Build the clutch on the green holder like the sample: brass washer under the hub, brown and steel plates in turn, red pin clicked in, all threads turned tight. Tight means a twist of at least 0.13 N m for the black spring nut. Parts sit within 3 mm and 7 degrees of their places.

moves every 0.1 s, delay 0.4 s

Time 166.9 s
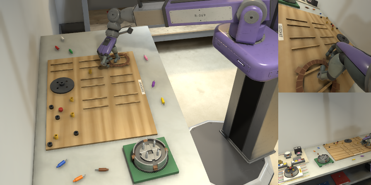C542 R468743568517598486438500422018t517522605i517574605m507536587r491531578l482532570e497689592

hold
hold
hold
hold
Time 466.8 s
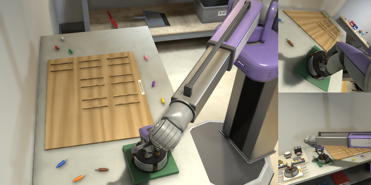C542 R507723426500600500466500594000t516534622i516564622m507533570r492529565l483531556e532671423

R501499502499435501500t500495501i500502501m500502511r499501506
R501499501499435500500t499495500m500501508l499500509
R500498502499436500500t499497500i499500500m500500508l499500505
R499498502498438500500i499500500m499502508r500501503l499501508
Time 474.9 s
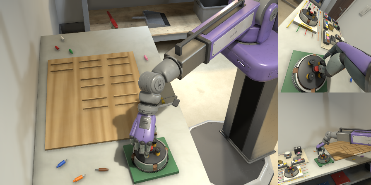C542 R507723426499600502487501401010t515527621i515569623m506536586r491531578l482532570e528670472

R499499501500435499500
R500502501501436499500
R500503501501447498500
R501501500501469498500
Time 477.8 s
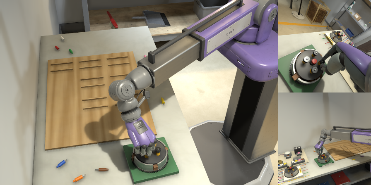C542 R506724426501600502550501414000t512535621i516561622m507533578r492529571l484531561e508671464

R503498500499560501500
R502499500500559501500
R502499499500559502500t507518493m500501498r500501498
R501498499500557502500
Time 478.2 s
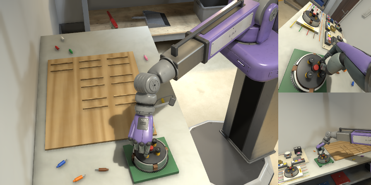C542 R506724427501600501474502403000t512536621i516561622m507531573r492528567l484531557e527671472

R501498499500545502500
R500498499500532501500
R500498499501522501500
R500498499501520501500t509518493i502486496r500500497
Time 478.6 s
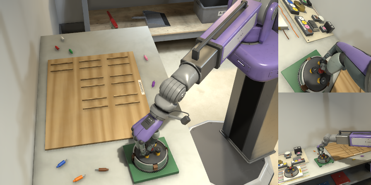C542 R507724427502600500413502451000t513536621i516562622m507532571r492528566l484531557e543671464

R500498499500520500500
R500498500500522500500
R499499501500534500500
R500499501500548500500
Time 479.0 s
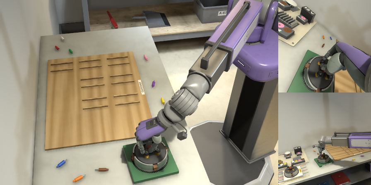C542 R507724427501600499400501495000t512536621i516562622m507533570r492529565l484531557e548671453

R500499500500557500500
R500499500501559500500
R499499501501560499500t504517493i502485496
R499498501501556499500
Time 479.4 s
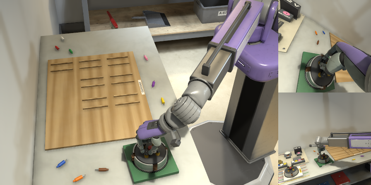C542 R507724426500600499405500530000t516536622i516563622m507533570r493528564l483531557e547671444

R500498501501538499500
hold
hold
hold
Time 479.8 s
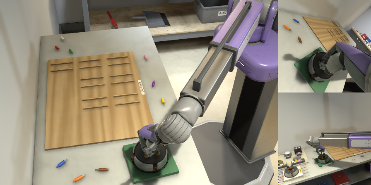C542 R507724426499600499453501588000t516536622i516563622m507533570r493528564l483531557e536672426

Rt503509497i500492498r500500499
Rt499500500i500501500r500499500l500500499
Rt500499500r499500500l500500499
Rr500500499l500500501
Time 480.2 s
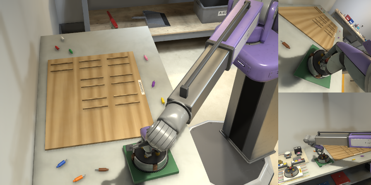C542 R507724426500600500484500599000t514536622i516563622m507533570r493528564l483531557e528672421

Rt501500499i500501500r500501500l500500501
R500499501t501500499
Rt501495499i500506500m500500501r500500501
Rt501490500i499507500m500502505r500500503l500499505
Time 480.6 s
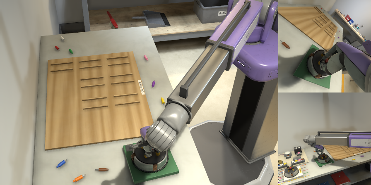C542 R507724426500600500484500599000t513534622i516564622m507533570r492528564l483531556e528672421

Rm500502508r499501509l500501509
Rt500495501m499502512l500501506
Rm499501507l500502509
Ri499499500r500501503
Ri500498500m500501503r500501503l500501506
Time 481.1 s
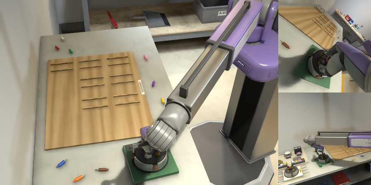C542 R507724426500600500484500599010t515527621i516570622m507534573r493529567l483530559e528672421

Rr500501502l500501502
R500497501m500501503r499501502l500501502
R500493501m500501503
R500489501
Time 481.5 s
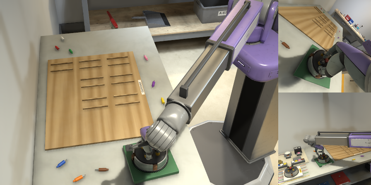C542 R507724426500600500484500599014t515524622i515571623m506535582r492530576l482532569e528672421

R501486502
R501488502m500500501
R501492501
hold
hold
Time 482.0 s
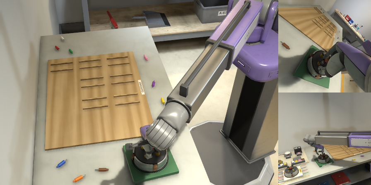C542 R507722426500600500484500599014t515524622i515570623m506536586r491531579l482532570e528670421

hold
R500499502
Rt500497501i500505501m500502504
Rt500487502i502516500m498514520
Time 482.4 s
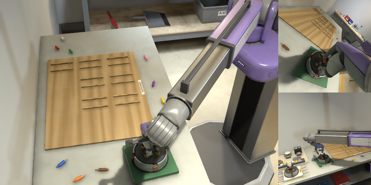C542 R507719426500600500484500599014t515524622i515570623m506536587r491532579l482532570e528667421

Rt500475501i505525498m498537533
Rt500471499i507526496m499556530
Rt501478498i506518496m500552516
Rm502535503
Ri502503499
hold
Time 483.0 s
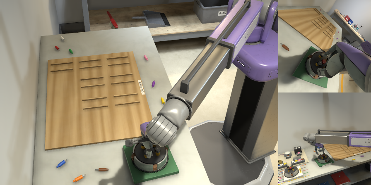C542 R507719426500600500484500599041t514512624i517586623m505550607r491532579l482532570e528667421

Rt500501500i500498501m501498500
R499499505500497500500t500505500i500495502m501493500
R497499510500491500500t500508500i500492502m500490500
R497499512500477500500t500510500i500491502m500489500
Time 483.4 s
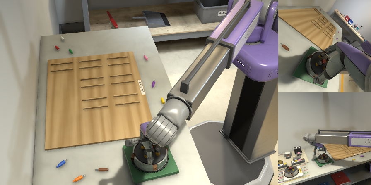C542 R507719426500600500484500599093t515491622i523603619m505604623r491532579l482532570e528667421

R498499510500464500500t500511500i500491502m500489500
R499498508500452501500t500511500i500493502m500489500
R498498508499445501500t499511500i500492501m500489500
R498498508499441501500t499509500i500491500m500489500
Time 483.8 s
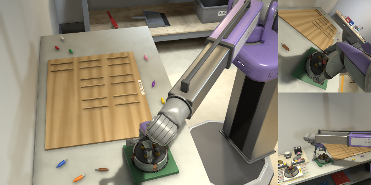C542 R506719427500600500481500598092t515493622i524600620m506600623r491532579l482532570e529667423

R498499508500441500500t500507500i500489500m500489500
R498499507500441501500t500505500i500489500m500489500
R498499507499440500500t500506500i500489500m500495500
R499499507498440500500t500506500i500495500m500495500
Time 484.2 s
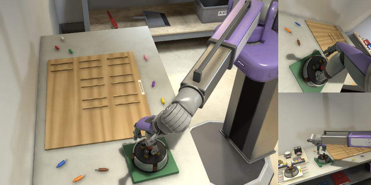C542 R505719431500600500429500570063t515508622i524588623m506584623r491532579l482532570e540667436

R499499508498441500500t500507500i500495500
R498499508498441501500t500507500m500498500
R497500508498441501500t500501499i500496500m500498500r500500499
R497502506499443500500t501507497i499494499m500495498r501499496l501499498
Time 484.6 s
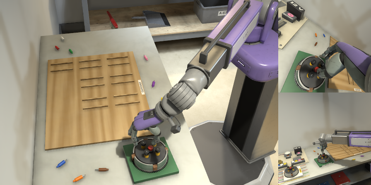C542 R504719433501600501400501498042t515516622i524574623m506572623r491532579l482532570e546667458

R498504504499446500500t500503500i500499500m500501500r500500499l500500501
R499505502498457499500t500506499i500498499m500498499r500500499l501500500
R499505502498469499500t501511498i500496499m500496499r500499496l501500498
R500503501499483499500t500499501i500502501m500502501r500500501l500501501
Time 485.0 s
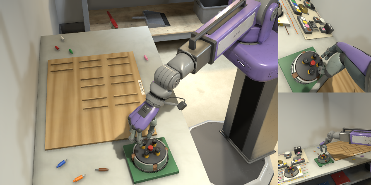C542 R504719435501600501425501434031t515523622i524570623m506569623r491532579l482532570e537667476

R500501501500492499500i500504501r500500501
Rm500504501
hold
hold
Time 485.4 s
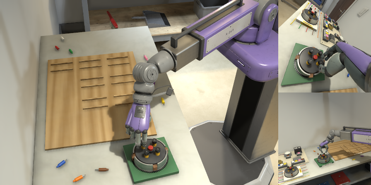C542 R503722436500600500484500401020t516530621i523565622m506566622r491531577l482532569e523669481

hold
hold
R500502501
R500504501
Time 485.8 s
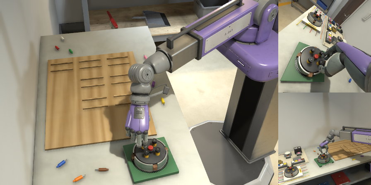C542 R503722436501600500491500400028t515527622i523569623m506569623r491531578l481533570e521670481

R500506502499500501500
R500506502
hold
R500501501
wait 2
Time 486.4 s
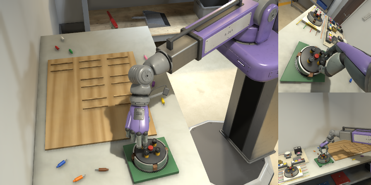C542 R503724436500600500491500400028t515526622i523569623m506569623r491531578l481533570e521671481

Rt500505500i500496500m500497500
Rt500506500i500494500m500495500
Rt500506499i500494499
Rt500505499i500494499m500495500
Rt500505500i500495499m500495500
Ri500502500m500495500
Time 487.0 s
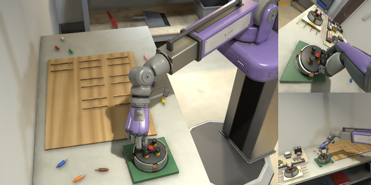C542 R503725436500600500491500400026t515527622i523568623m506568623r491531578l481533570e521672481

Rt500498500m500495500
Rm500495500
Ri500502500m500495500
Rt500510497i500498500m500497498r500500499l501500500
